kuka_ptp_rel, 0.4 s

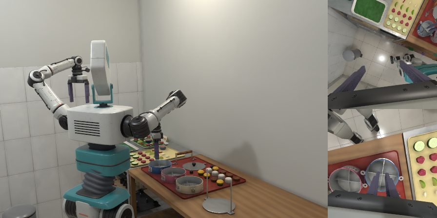R joints 113 15 -128 93 -67 60 -63, 463 -80 916, 0 -1 -100, 79 61 -1, 20. L joints 13 139 11 96 142 -105 12, 299 395 1285, 0 0 -100, 0 -100 0, 128. Torso joints 392. Base. Camera -1226 -1109 1568, 86 49 -17, 49 -87 -3

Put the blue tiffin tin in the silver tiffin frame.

R: PTP_REL {A1 -6.25, A2 0.21, A3 0.90, A4 -1.73, A5 -5.83, A6 -1.11, A7 1.73}
L: PTP_REL {A1 -0.02, A2 0.08, A3 0.06, A4 -0.11, A5 0.06, A6 -0.09, A7 -0.02}
